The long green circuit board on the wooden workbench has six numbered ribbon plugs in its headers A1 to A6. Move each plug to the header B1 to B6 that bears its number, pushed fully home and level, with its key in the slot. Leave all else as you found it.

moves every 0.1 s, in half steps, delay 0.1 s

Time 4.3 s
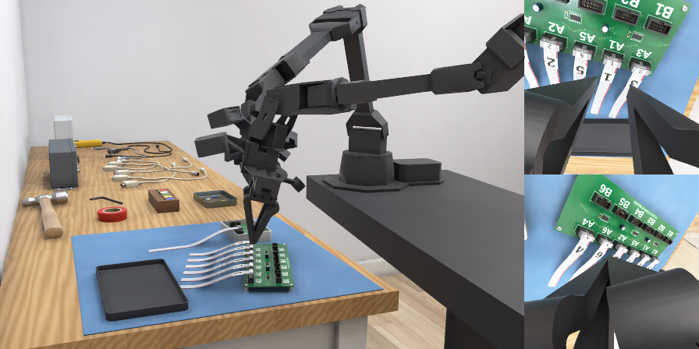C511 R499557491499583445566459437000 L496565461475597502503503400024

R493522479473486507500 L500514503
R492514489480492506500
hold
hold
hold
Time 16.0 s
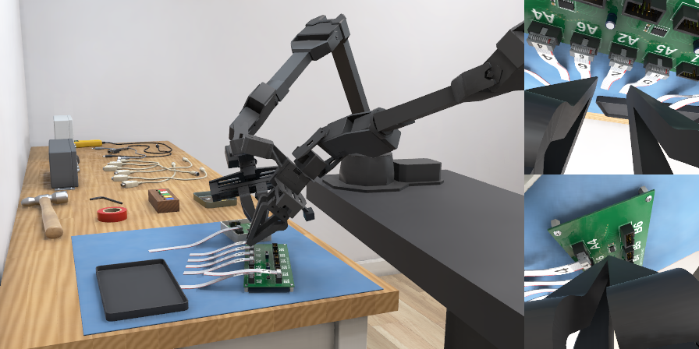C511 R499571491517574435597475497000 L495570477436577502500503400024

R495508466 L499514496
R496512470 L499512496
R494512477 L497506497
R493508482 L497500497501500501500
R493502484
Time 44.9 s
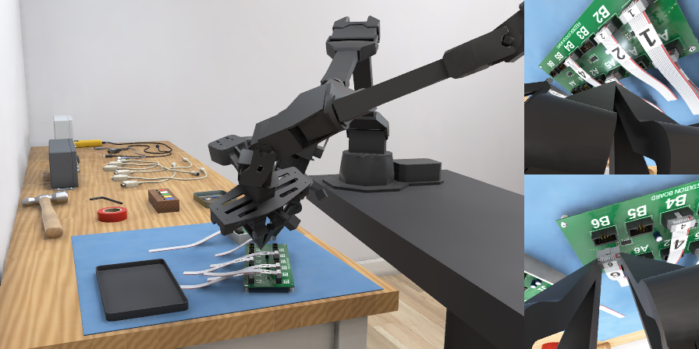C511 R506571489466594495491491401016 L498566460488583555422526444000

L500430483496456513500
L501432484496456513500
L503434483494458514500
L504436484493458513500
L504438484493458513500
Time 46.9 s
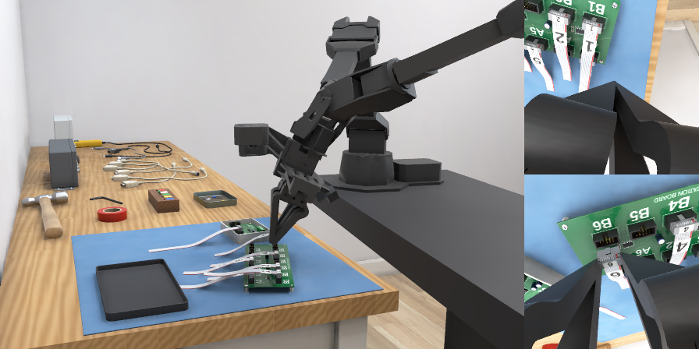C511 R506572489466594495491492401016 L504561447458591502501503400000

R496504499497500497500
R496504499
R497506497497500500500
hold
hold
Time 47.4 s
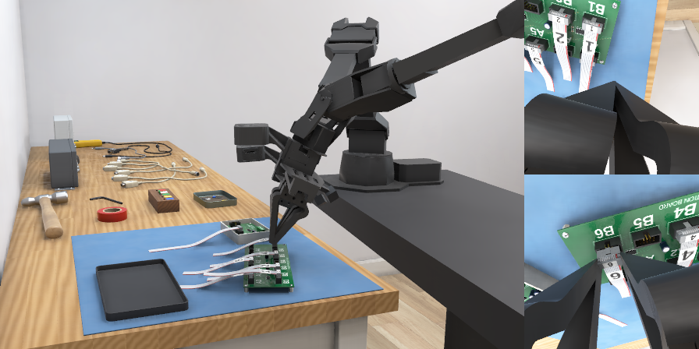C511 R506574489468595495491492401016 L504561447458591502501503400000

R499502501
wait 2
R503516506501500499500
R507530510506500497500
R513546516507500496500
R515560521511500494500
R518566524513500493500
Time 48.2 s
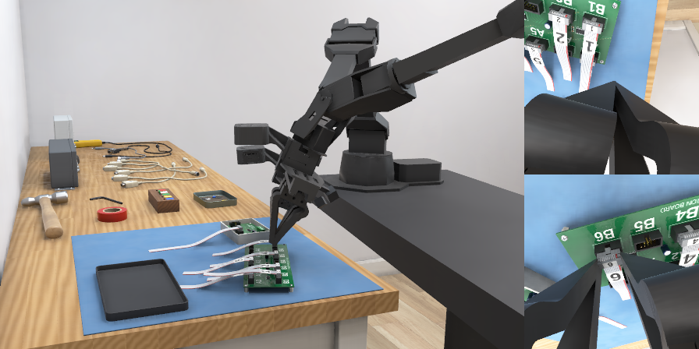C511 R506575489468595495492492401016 L504561447458591502501503400000

R518564527514500492500
R518566527
R517560526
R508530514506502494500
R501500504499502499500
R499492501
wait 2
R497484497496500501510 L494488506501500504524
R494472494494500503508
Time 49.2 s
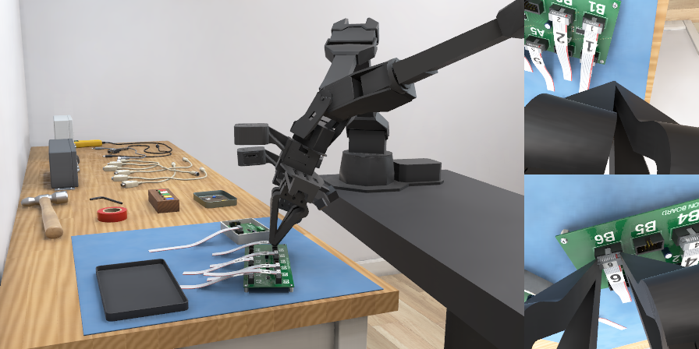C511 R506575489468594495492492401016 L504561447458591502501503400000

R494446491493500504500
R493422490490496504500
R492414489484486504500
R490414487476472507500
R490426490473464507500
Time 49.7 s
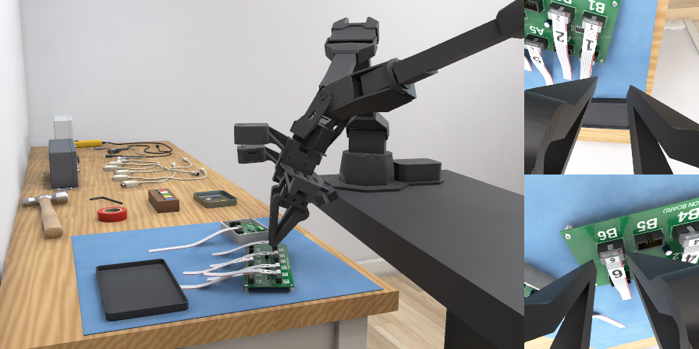C511 R506573489468595494495492400024 L504561447457590502501502400024

R490436493472460508500
R490438493473458507500
R487436493472458508500
R484436493473458507500
R483438494472458508500
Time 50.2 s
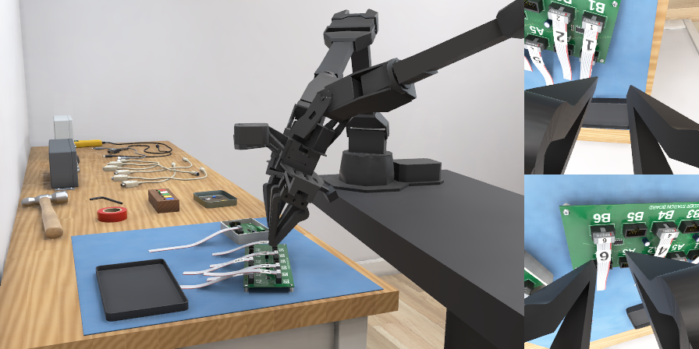C511 R505568489471592474523480405024 L504561447457590502501502400024

R480440494472458508500
R479442496473460510500 L494488508
R475444497475460508500 L489490525
R473450498475462508500 L480490548503502506500
R475470500476462504500 L470492572504502504500
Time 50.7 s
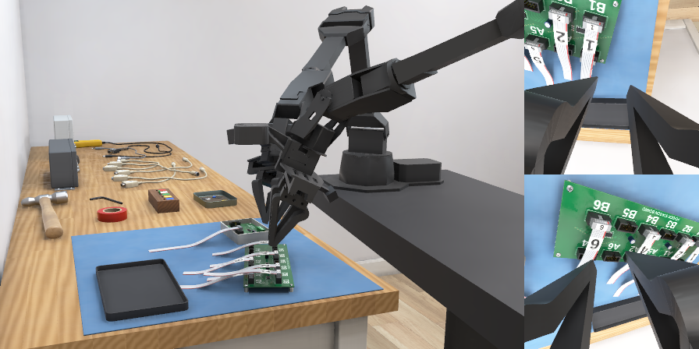C511 R503565488481588456551471419024 L503561448457590502501502400024

R479488501479462501500 L463492590
R479492498480462500500 L460496602503500500500
R480498494482462501500 L461504603
R483502491480460500500 L471518582503500497500
R483496486479460501500 L483530556
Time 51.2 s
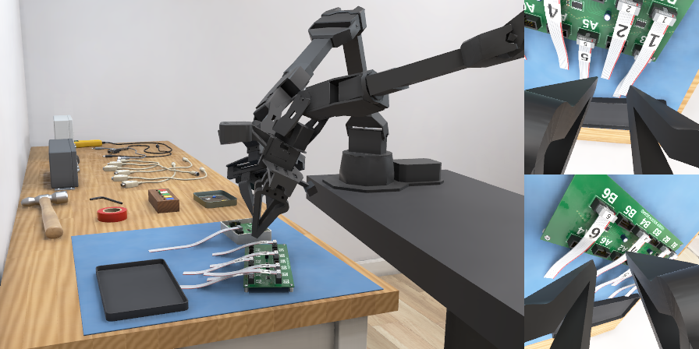C511 R499565489495582443573464442024 L497562463457590503501503400024

R485494484479460501500 L490528532
R486492486479460501500 L494520517
R487490487480464503500 L496512510
R489490489483472503500 L497508506503500503500
R490488490487484501500 L499504504
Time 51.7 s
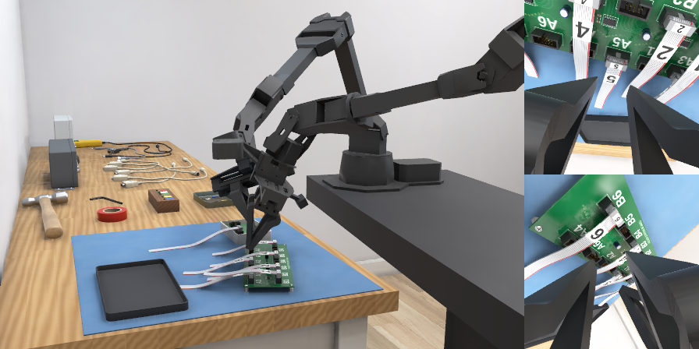C511 R498567488513575435586459470024 L495569469459591503501503400024

R493486490
hold
L499494504501502501500
hold
hold
R494504469499500507476 L497498503501500499500
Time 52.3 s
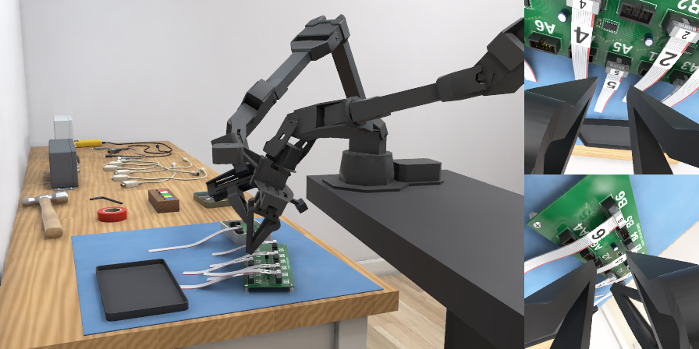C511 R498567487518572433588458478024 L495571469459591503501504400024

R497522449501500510500 L496504501501500496500
R499530445 L494504500
R500526455 L492500500
R496518470 L493498501
R493510482 L494498500
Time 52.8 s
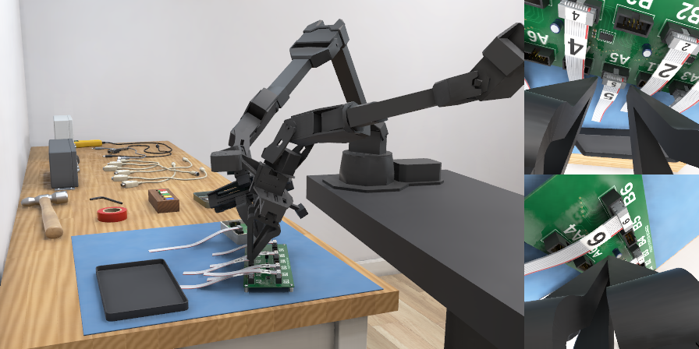C511 R499573482516574434589461477000 L495574468462592502501503400024

R493500484 L496496501
R493492487
hold
hold
hold
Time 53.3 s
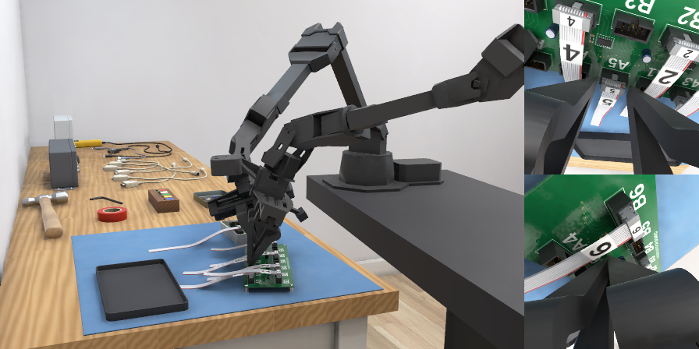C511 R499576481516574434589461477000 L495575468462592503501503400024

L494488500
hold
L493484501
L490478501503498503500
L490476501
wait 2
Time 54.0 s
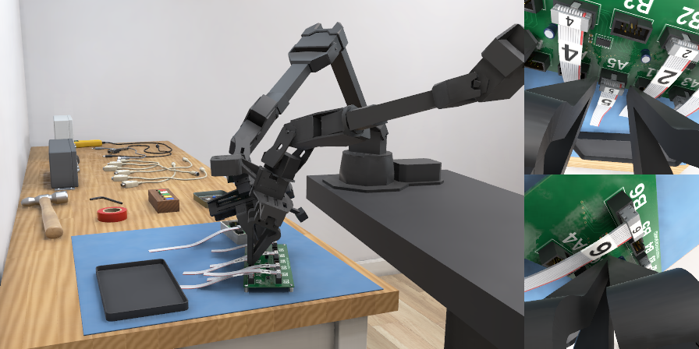C511 R499576480516574434589461477000 L495575468462593502501503400024

hold
L493478507
L493476510
hold
hold
hold
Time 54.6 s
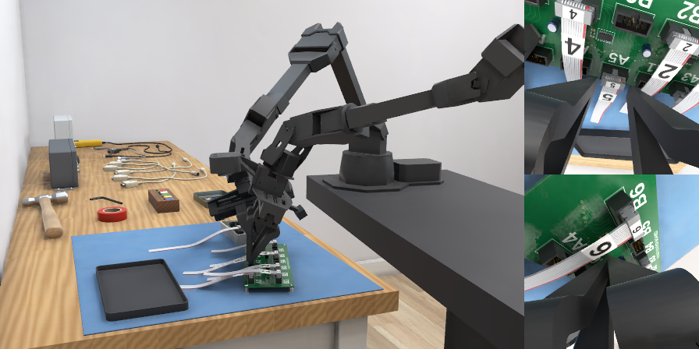C511 R499576480515574434589461477000 L495574468462592502502503400024

hold
L499490507
L501494507
hold
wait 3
R500502497500498500500 L499490504500502503476
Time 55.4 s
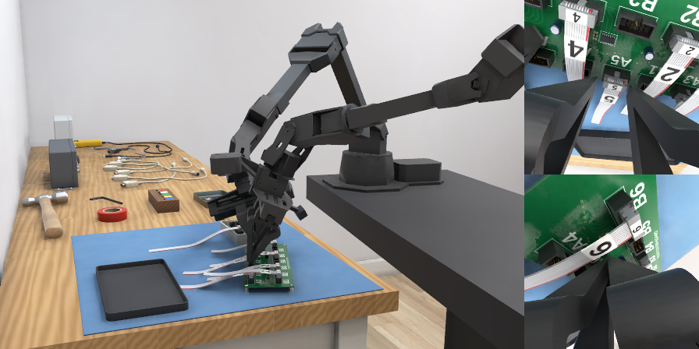C511 R499576480515574434589461477000 L495575469462592503502504400024

R506516503503498497500
R510530510507496496500
R514544514509496494500
R515550516510496493500
R517552517
R517554517
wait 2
L493464513506502506500
L486440517508502511500
L482420521510502513500
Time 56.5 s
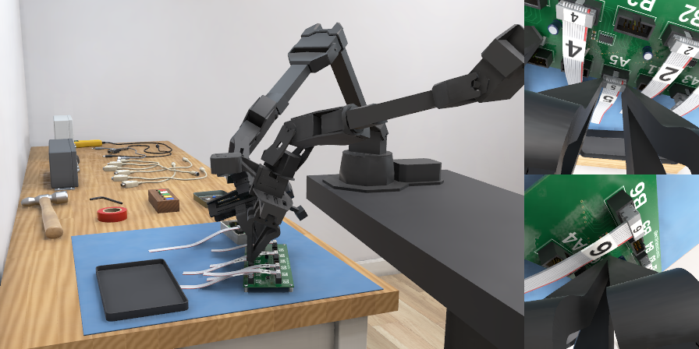C511 R499576480516574434589460477000 L495575469462592502502503400016

L477400525513502516500
L474372528517502520500
L474358528520502523500
L487384518514500514500
L500426506506500506500
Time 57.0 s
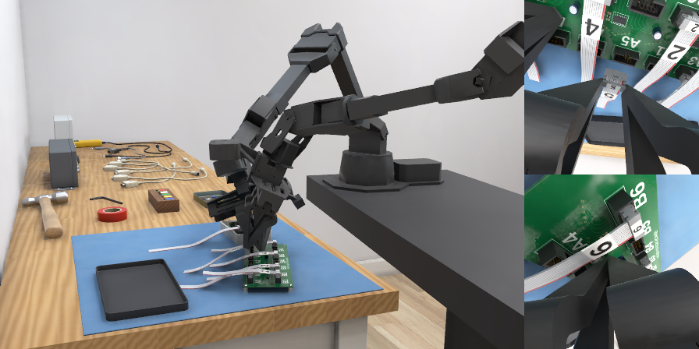C511 R499576480516573434589460477000 L493568470458591505501506400016

L506450500501500501500
L503454503
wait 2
R510524513507496499500
R504496507503496500500
R499466501497498503500
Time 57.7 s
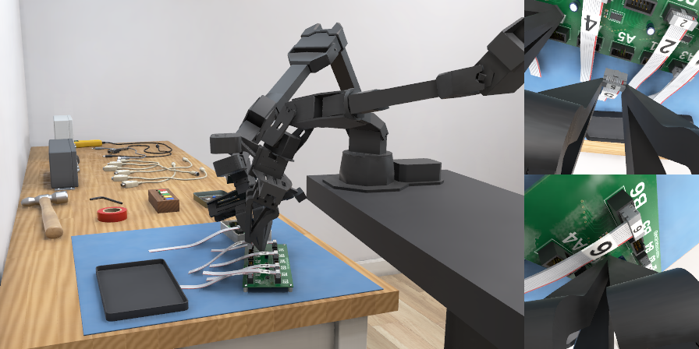C511 R498576480516573434589460477000 L494567469460592503502504400016

R492436500494498506500
R487416513493498507500
R477396525490500507500 L499452513
R455386534489500508500 L504462527
R431396535490500510500 L514468548504502507500
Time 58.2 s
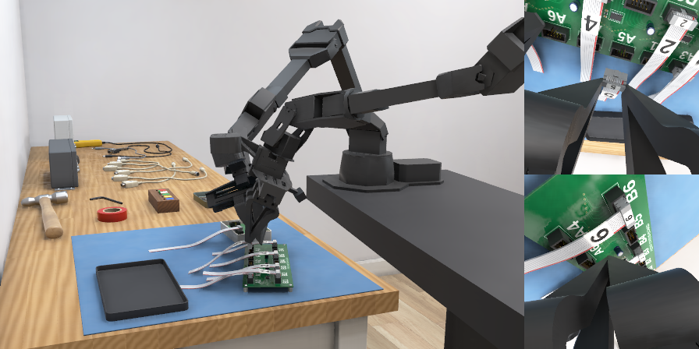C511 R497570483517574434589460478000 L494567470460592503502504400016

R407426514494500506500 L529470575504500510500
R391450484496500504500 L543476589504502510500
R401470466 L552470581506502511500
R421488463 L548460560510502513500
R449484471 L532466536510502513500
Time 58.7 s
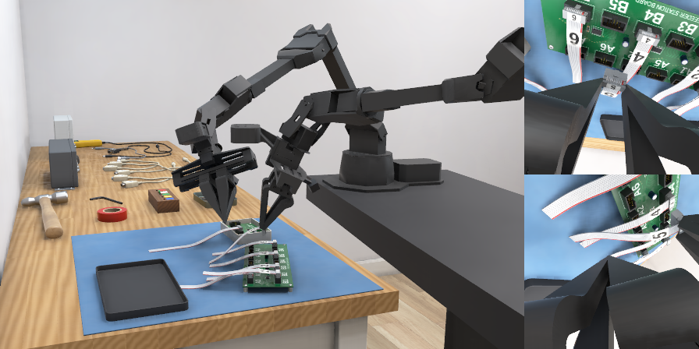C511 R481563484516573434589460478000 L501565482456590505501506400016

R470482481499500504500 L517470517
L503456511
L497450508
R493480493 L496466507508500509500
L499482504506500506500
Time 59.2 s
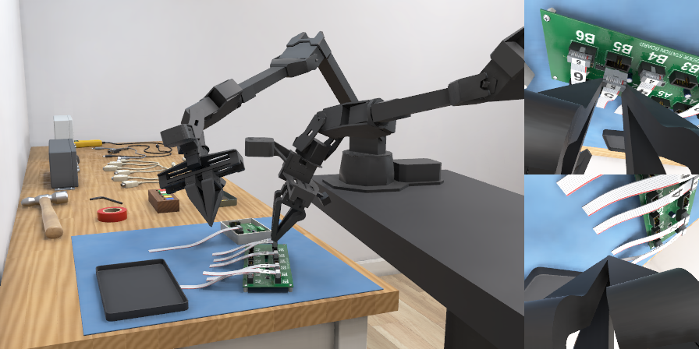C511 R477563482516574434589461478000 L505571484455589505501506400016

L497482506504500504500
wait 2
L493440513508500509500
L490410518511500511500
L490406518
L491410517513502513500
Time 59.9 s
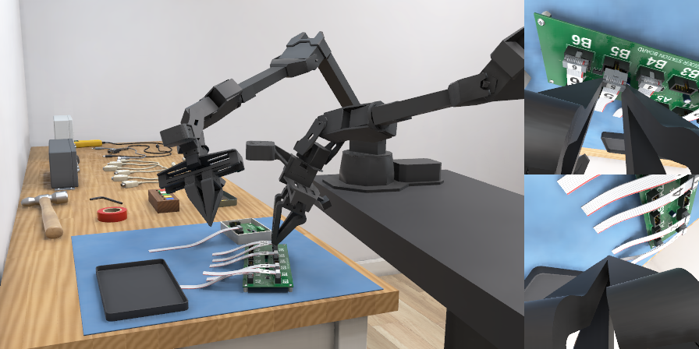C511 R477563481516574434589461478000 L505572483455589504501505400016

L491420514
L491430514
hold
L494436511
hold
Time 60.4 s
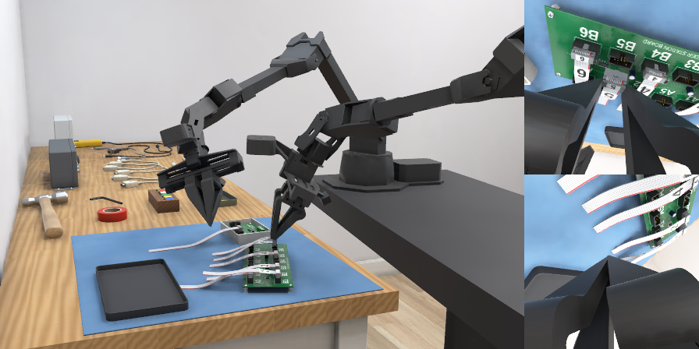C511 R477563481516574434589461478000 L505570484453588506500507400016

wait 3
L496458507506500506500
L500482503503500503500
L500490503
L500494503
L500496503503500503500
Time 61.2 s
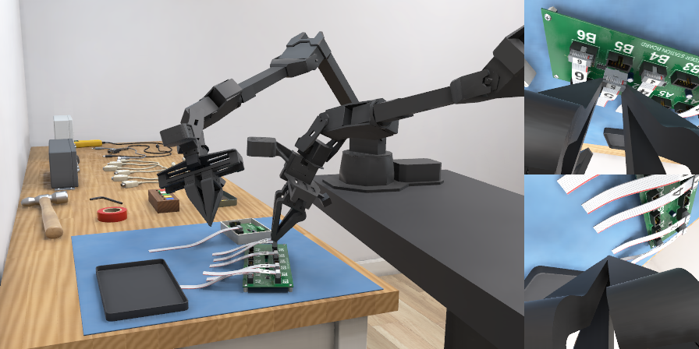C511 R477563481516574434589461478000 L505571484454588505501506400016

L500498503
L500496503
hold
hold
hold
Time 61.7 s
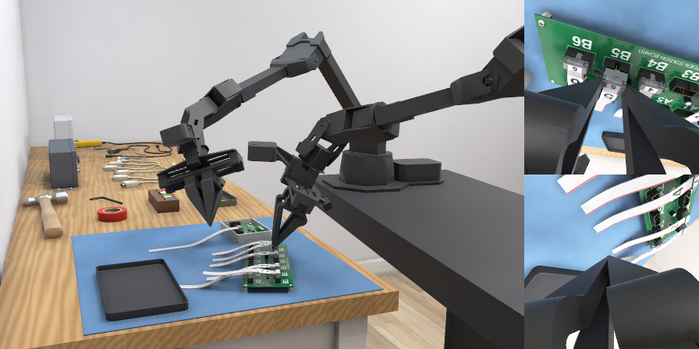C511 R477563481516574434589461478000 L505573483454588506501507400016

hold
L504508499500500500500
L509526492497500497500
L514550486492498494500
L518568479489498491500
L521578476487498487500
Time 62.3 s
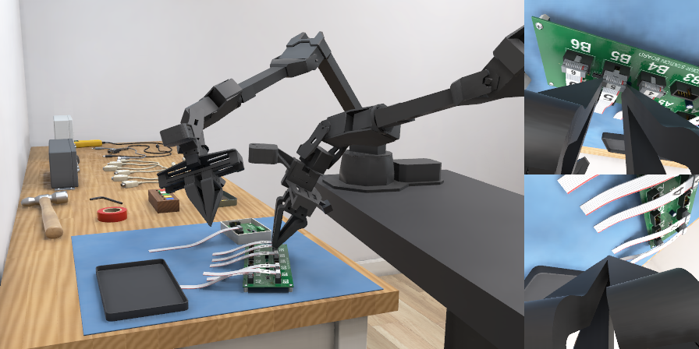C511 R477563481516574434589461478000 L505574483453588506501507400016

L521582473
L521582473
L520578475487498487500
L514554480490498490500
L510528487494498494500
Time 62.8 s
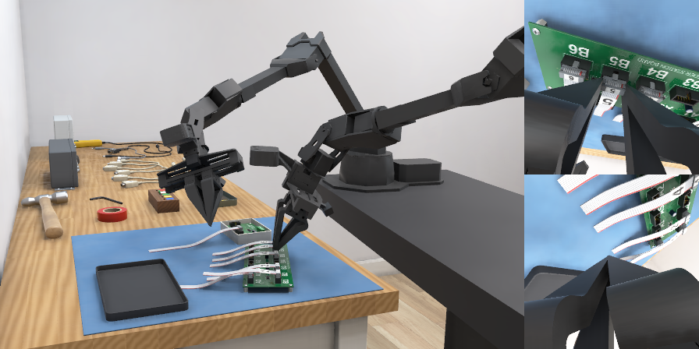C511 R477563481516574434589461478000 L506575483453588506500507400016

L503502494497498497500
L499482499503498500500
L497476500
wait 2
L496476501503498500510
L496476501504498501506
L494476503503500503500
hold
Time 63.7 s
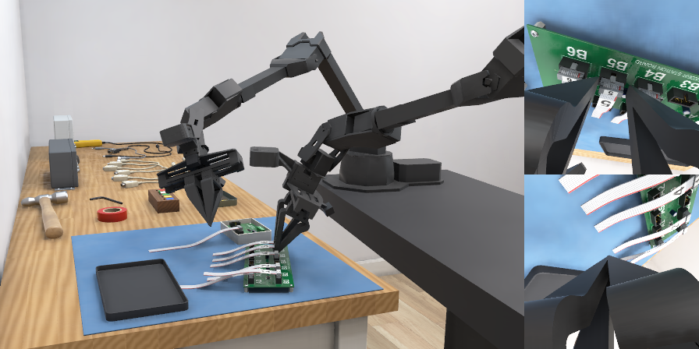C511 R477563481516574434589461478000 L506575483454589505501506400022

L493468504504500504500
L491440508507500507500
R497482494 L489414511508500511500
L489422511504502510500
L487436513500502508500
L489442514499502507500
L490454513
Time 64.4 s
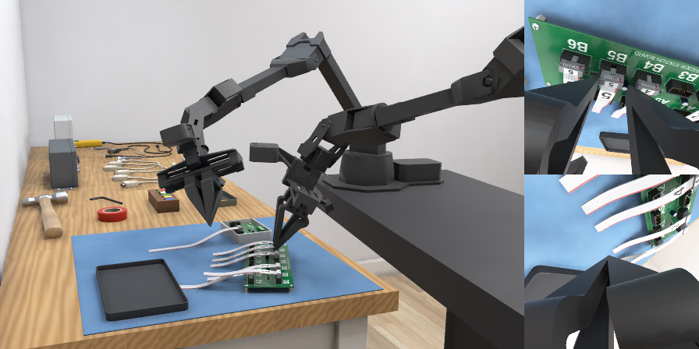C511 R477563481516574434589461478000 L506572483453588503501504400022

L493468510501502504500
hold
hold
hold
L493484507503500503478
L491490506
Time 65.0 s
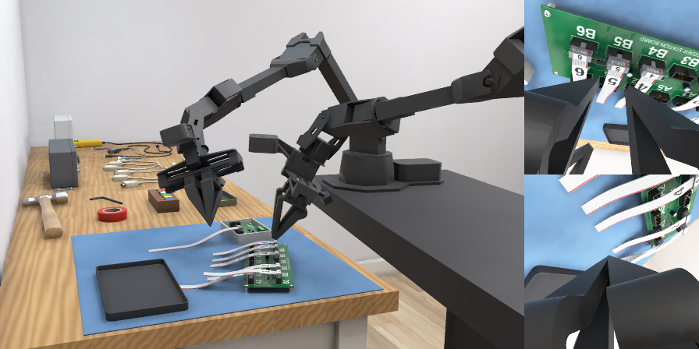C511 R477563481516574434589461478000 L505570483452588503500503400022

L493496504
L496502501
L496502501
L497506497501500501500
L501526493497500497500
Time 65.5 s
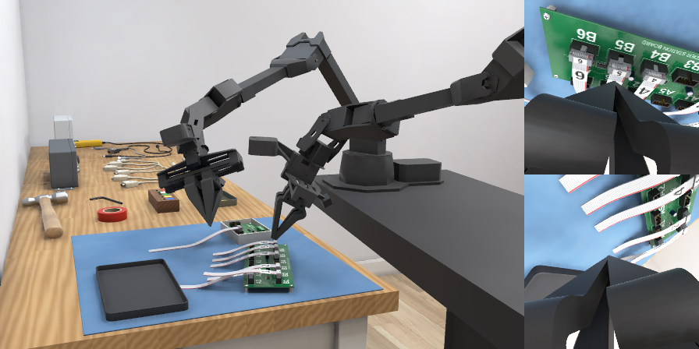C511 R477563481516574434589461478000 L505571484452588503500504400000

L509550486493500493500
L514574477490500490500
L520596469486498486500
L521598468
L521592468
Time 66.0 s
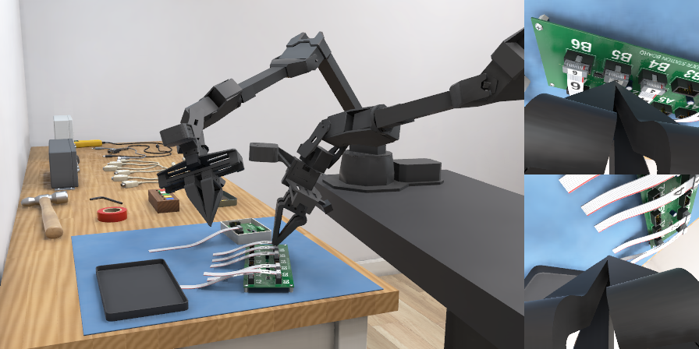C511 R477563481516574434589461478000 L505574484452588503500503400000

L517568475489498489500
L511540483493498493500
L504510493499498496500
L499486499503498500500
L497480500
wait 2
L490434499507500501524
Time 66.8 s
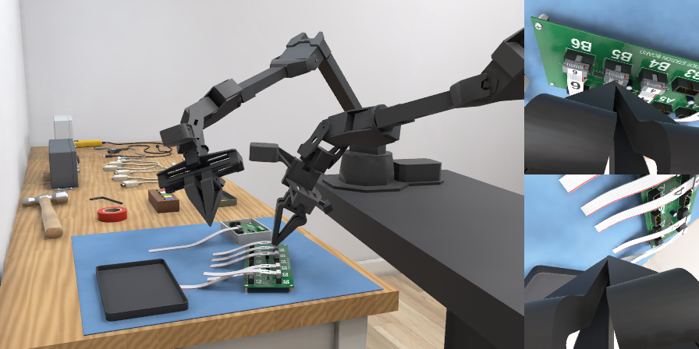C511 R477563481516574434589461478000 L505573484452588503500503400000

R500480494 L480396491510500501500
R520468494494500506500 L465386456510500501500
R547458493493500507500 L444382421511498503500
R578452476 L433394389511498503500
R595442454 L430418375511496500500
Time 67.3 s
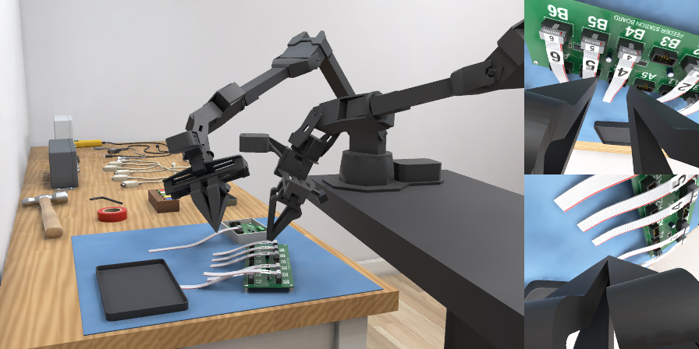C511 R481566482516574435589460477000 L502567476456590503499503400024

R595466434493500507500 L440438385510496499500
R584496425497500503500 L454452408508496500500
R555504434 L471462442508498503500
R530506448 L482466470
R509504466 L490460490508500506500
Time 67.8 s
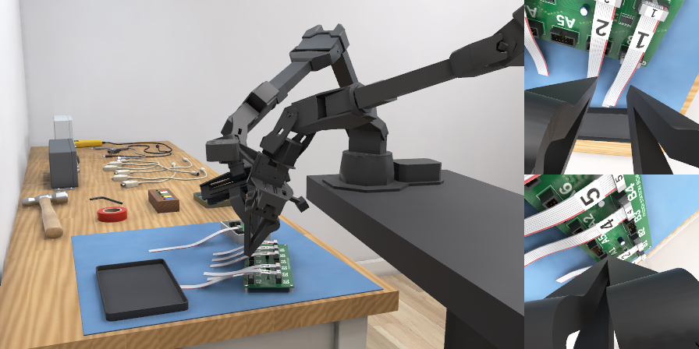C511 R497567472516574435589461478000 L494568456461592503501504400024

R497492477494502503500 L492450500
hold
hold
hold
R496482490496500504500
hold
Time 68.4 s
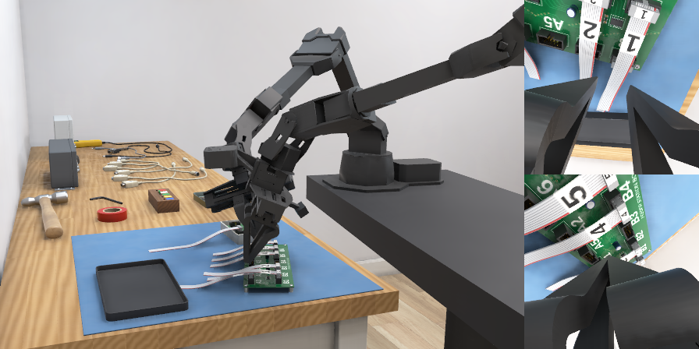C511 R498569469516574434589461477000 L494570455462592503501504400024

R497484489 L490446504
R497494480 L492452503
R499506470 L494464500506500509500
R499514467 L497488497504500507500
R500514469 L499506496501500504500
R499510476 L499508496
R497504480494502503500 L499504499
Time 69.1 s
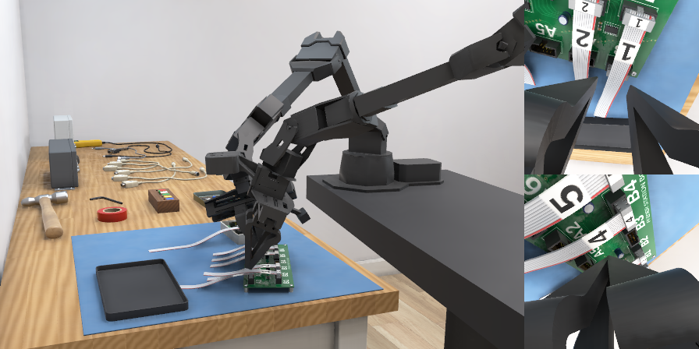C511 R499573466516574435589461477000 L495572454462592503501504400024

R496496484 L499504499
hold
L497498500
R496488490
hold
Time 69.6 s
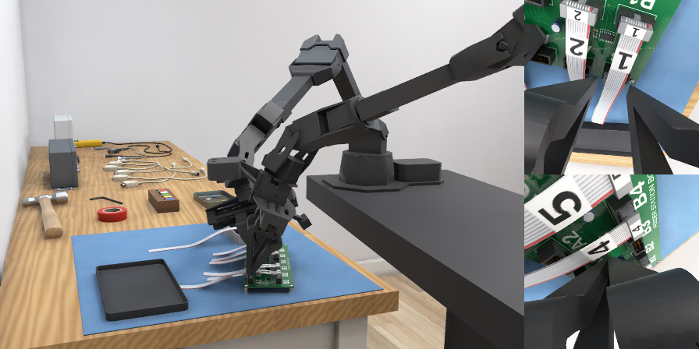C511 R499575465515574434589461477000 L495574454461592504501504400024

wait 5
L497492503
L497492506
L497490506499500501500
hold
hold
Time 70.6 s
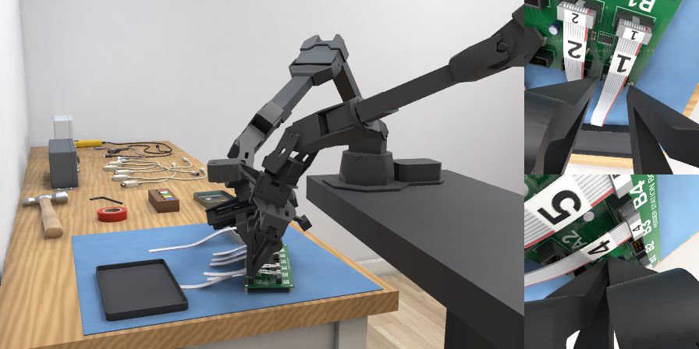C511 R499575465515574434589461477000 L496575453462592503501504400024

hold
R503504497500498500500 L494486506503502503476
R507520504504498499500
R511538509508498497500
R515554516510498496500
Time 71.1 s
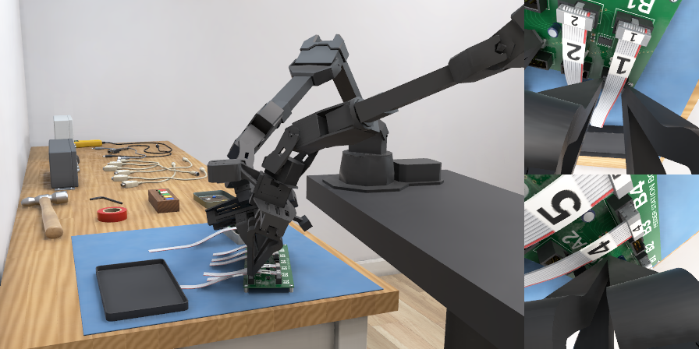C511 R499575465515574434589461477000 L496575453462593502501503400016

R517560517511496494500
R517564520
R517566520
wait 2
L489466511506500506500
L484446515507502510500
L480430520510502513500
L476412521513502516500
L473386524514502520500
L472364525517502523500
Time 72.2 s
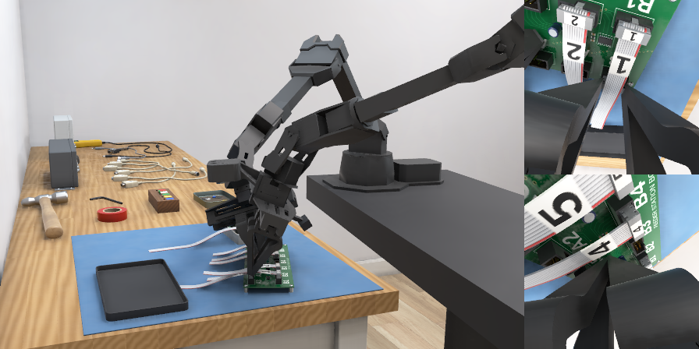C511 R499575465515573434589461477000 L496574453462593503500503400016

L479378518514500517500
L487396513508500511500
L490402510
L493418510507500510500
L493436510
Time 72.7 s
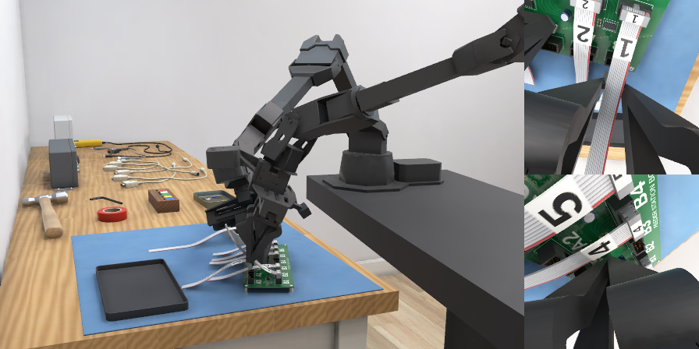C511 R499575465515573434589461477000 L495569454462592503501503400016

hold
hold
hold
hold
hold
